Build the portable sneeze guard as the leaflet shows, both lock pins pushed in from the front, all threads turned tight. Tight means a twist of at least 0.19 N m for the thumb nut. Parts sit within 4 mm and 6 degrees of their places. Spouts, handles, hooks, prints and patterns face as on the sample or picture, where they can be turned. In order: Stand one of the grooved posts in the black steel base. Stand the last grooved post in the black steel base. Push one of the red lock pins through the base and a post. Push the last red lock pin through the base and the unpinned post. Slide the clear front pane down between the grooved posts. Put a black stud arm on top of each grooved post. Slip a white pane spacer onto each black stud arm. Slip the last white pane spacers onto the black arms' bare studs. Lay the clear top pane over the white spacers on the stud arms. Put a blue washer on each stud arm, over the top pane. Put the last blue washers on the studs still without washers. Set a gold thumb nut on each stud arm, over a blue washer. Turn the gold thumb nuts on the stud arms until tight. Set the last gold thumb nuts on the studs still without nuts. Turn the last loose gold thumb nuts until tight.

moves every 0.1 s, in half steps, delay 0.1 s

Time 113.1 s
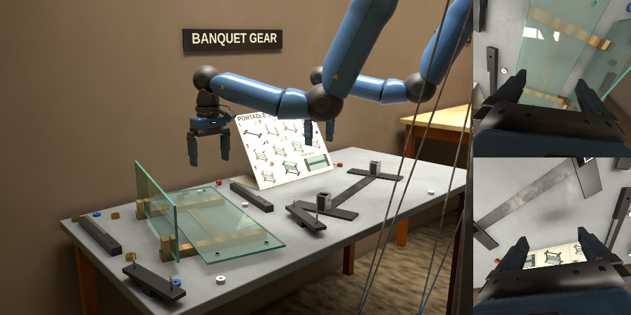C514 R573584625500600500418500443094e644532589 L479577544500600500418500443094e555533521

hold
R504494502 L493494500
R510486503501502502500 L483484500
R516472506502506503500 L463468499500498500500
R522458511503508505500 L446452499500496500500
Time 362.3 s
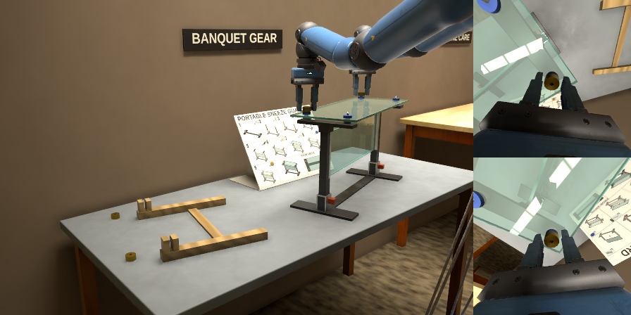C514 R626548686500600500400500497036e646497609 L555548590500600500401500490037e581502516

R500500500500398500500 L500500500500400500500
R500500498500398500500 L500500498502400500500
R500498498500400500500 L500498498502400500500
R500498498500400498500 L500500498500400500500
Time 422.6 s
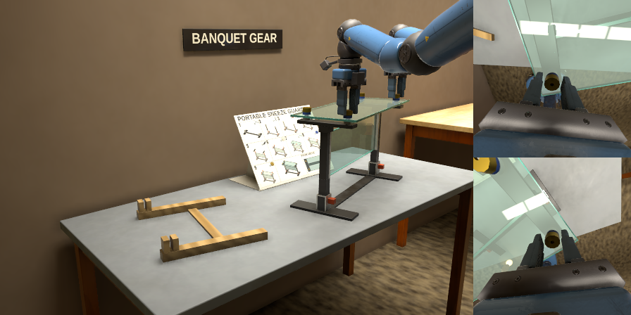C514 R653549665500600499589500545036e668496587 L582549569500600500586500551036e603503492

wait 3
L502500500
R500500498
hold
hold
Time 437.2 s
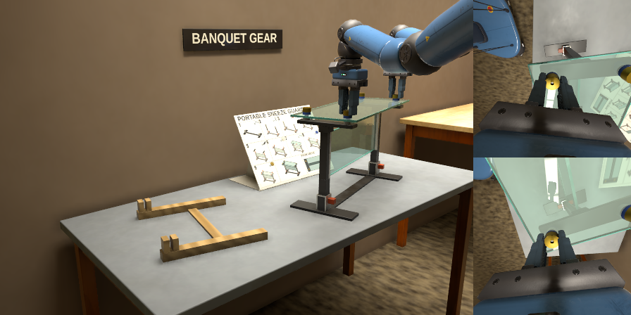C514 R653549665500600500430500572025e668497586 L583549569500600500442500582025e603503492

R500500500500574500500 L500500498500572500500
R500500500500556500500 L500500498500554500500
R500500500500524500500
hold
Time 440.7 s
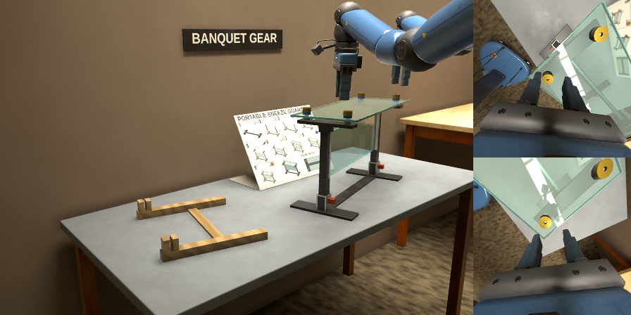C514 R658535669498600509463491593041e670496587 L577535570497600508501492600041e601501493

R540440536521508503500 L448440513522492505500
R531454527517506502500 L461454509516494506500
R521470518511504502500 L475470506509496504500
R510486508506502501500 L488486503504498501500
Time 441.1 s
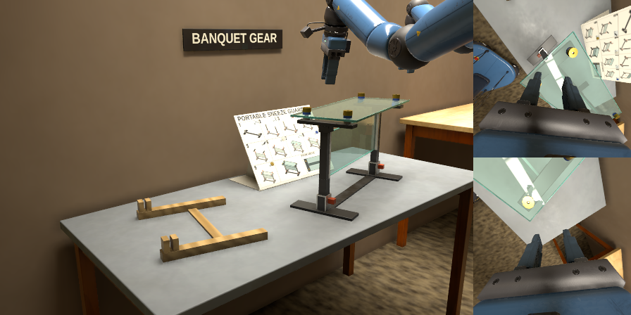C514 R665525676497598522468478592041e675495588 L568524573493598521497479598041e596500492

hold
R500500500
hold
hold
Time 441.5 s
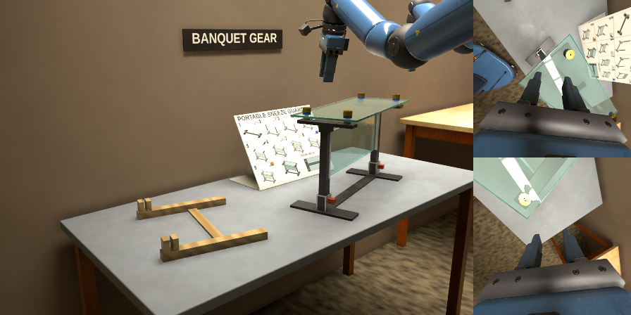C514 R667523677497597525469476592041e675495588 L566523573492597522496477597041e595499492

hold
hold
hold
hold
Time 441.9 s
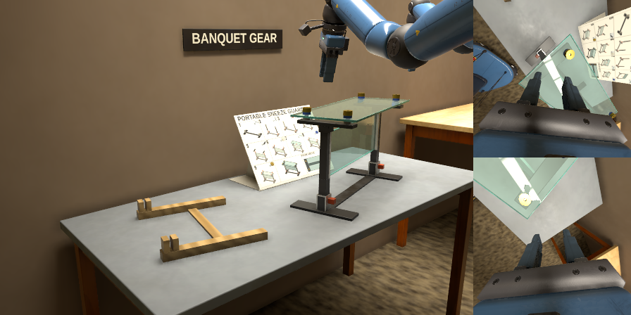C514 R667523677497597525469476592041e675495588 L566523573492597522496477597041e596500492

hold
hold
hold
hold
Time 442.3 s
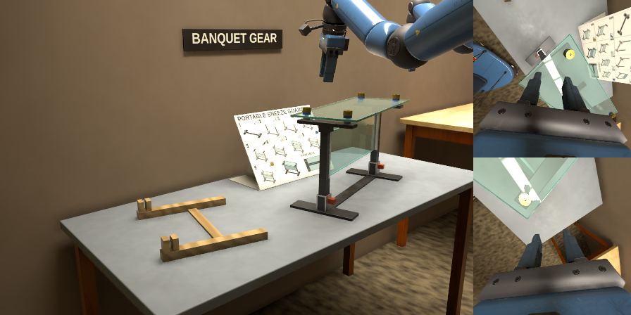C514 R667523677497597525469476592041e675495588 L566523573492597522496477597041e596500492

done
